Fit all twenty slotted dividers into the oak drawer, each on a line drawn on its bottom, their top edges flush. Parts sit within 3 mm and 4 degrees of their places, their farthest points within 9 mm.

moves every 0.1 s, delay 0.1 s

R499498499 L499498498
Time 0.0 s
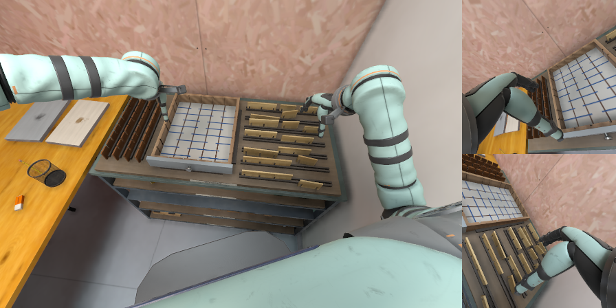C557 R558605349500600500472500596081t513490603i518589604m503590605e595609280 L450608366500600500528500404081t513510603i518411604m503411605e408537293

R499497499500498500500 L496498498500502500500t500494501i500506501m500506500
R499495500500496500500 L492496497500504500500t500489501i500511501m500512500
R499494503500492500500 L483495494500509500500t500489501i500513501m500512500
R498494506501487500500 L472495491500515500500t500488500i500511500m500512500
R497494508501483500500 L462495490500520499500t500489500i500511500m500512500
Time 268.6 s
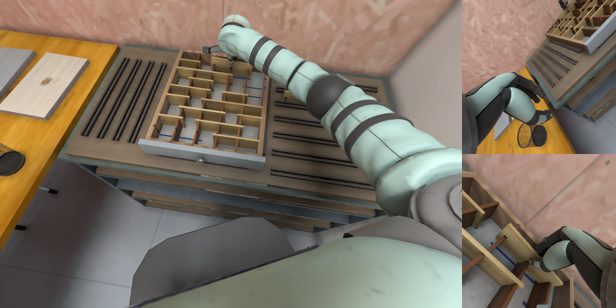C564 R506623404502600507511492599001t513534604i518547605m503547605e553576322 L384589291501600500484500401025t513480604i518442605m503442605e378511203

R502498499
R502499499
R501499499
R500499499
R500500499
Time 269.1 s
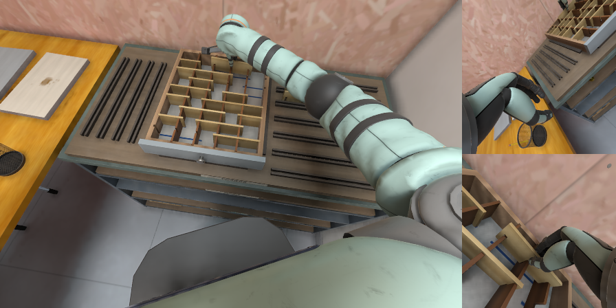C564 R506623404504600507510492599001t513534604i518547605m503547605e553576322 L384589291501600500484500401025t513480604i518442605m503442605e379511203

hold
hold
R501499499500501500500
hold
hold
Rt502513495i499491497m500495498
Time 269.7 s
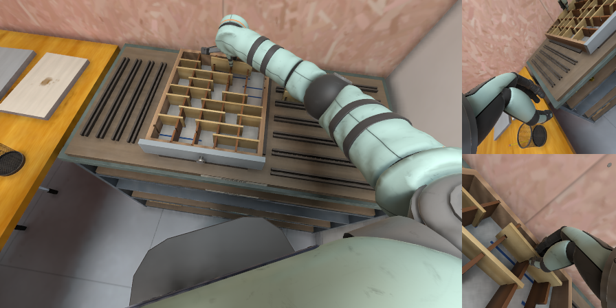C564 R506623404504600507511492599002t513533604i518547606m503547606e553576322 L384589291501600500484500401025t513480604i518442605m503442605e378511203

Rt501505498i500497499m500498499
Rt500499500i500501500m500501500
Rt500499500i500501500m500501500
Rt500498500i500502500m500502500
Rt500498500i500502500m500502500
R501498499t500494500i500505500m500505500
Rt500494500
Rm501504500
hold
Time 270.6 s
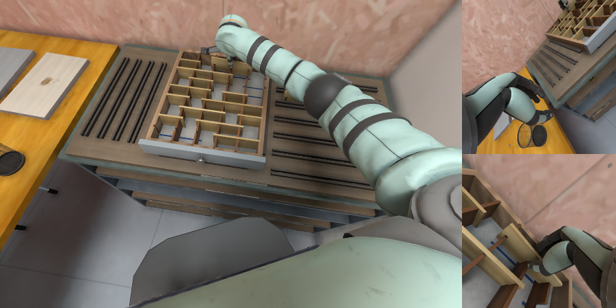C564 R506623404504600507511492599016t513526604i518553606m503553606e553576322 L384589291501600500484500401025t513480604i518442605m503442605e379511203

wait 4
R501497499
R501490499
R501484499
R499485498499500500500
R495488498497500501500
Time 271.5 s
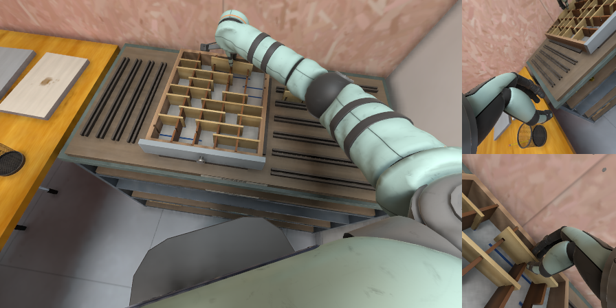C564 R506620404504600507511492599017t513525604i518554606m504554606e553575322 L384589291501600500484500401025t513480604i518442605m503442605e379511203

R491492498496501502500
R487496498496502502500
R484498497494502502500
R483498497493502503500
R488501497
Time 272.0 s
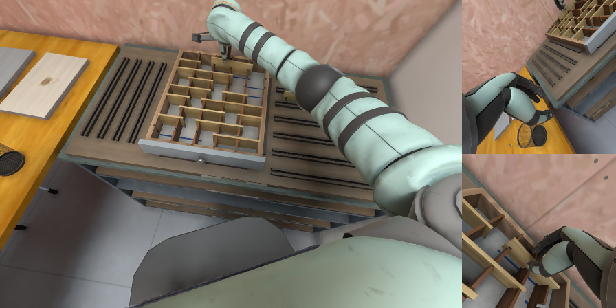C564 R498617403501600498513502599017t513525604i518554606m504554606e542569323 L384589291501600500484500401025t513480604i518442605m503442605e379511203

R495503498498500501500
R500502499
R503502498500500500500
hold
R503502499i500501499
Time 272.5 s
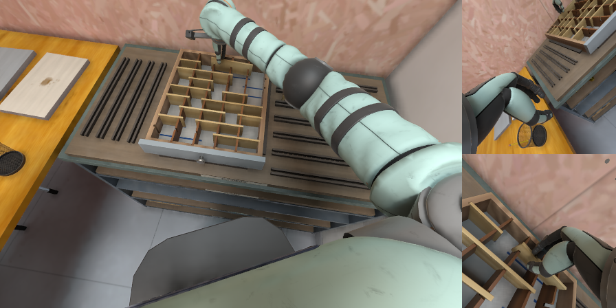C564 R495618402499600495514505599017t513525604i518553606m504554606e540568323 L384589291501600500484500401025t513480604i518442605m503442605e379511203

hold
R502502499i500502500
R502502499
R501502498
hold
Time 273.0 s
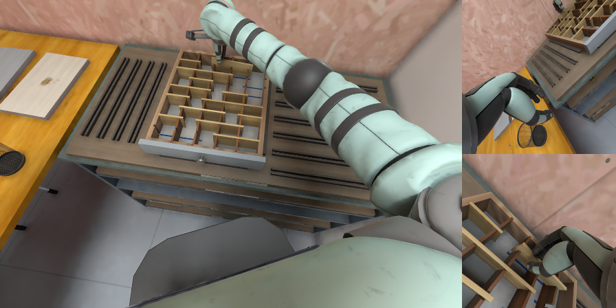C564 R496618403499600495514505599017t513525604i517553604m504554605e540568323 L384589291501600500484500401025t513480604i518442605m503442605e379511203

R502502497i501503501
R503500498i500501501
R503499499
hold
hold
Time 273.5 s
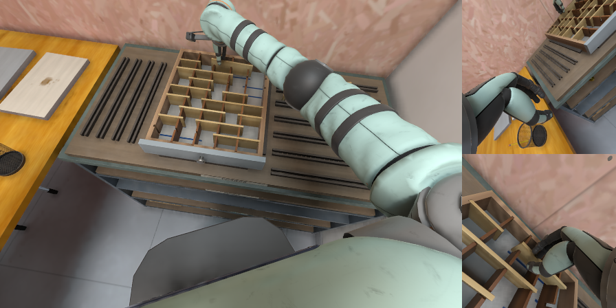C564 R496619402499600495514505599017t513525604i518554606m504554605e540569323 L384589291501600500484500401025t513480604i518442605m503442605e379511203

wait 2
R504499499
R507499498
R514498497i500500499
R519498496
R515500496
